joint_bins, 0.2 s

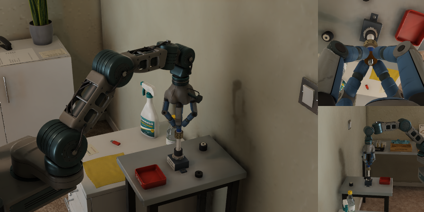R joints 85 -83 39 65 1 76 -132, 552 -186 190, 0 0 -100, -63 78 0, 16, tips 0 -18 156, 17 0 157, 0 17 157, -18 0 157. Torso joints 555. Base. Camera -509 -1151 1028, 62 63 -47, 71 -70 1

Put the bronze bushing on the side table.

123 133 123 124 129 137 127 2 128 128 128 128 128 128 128 128 128 128 128 128 128 128 128 128
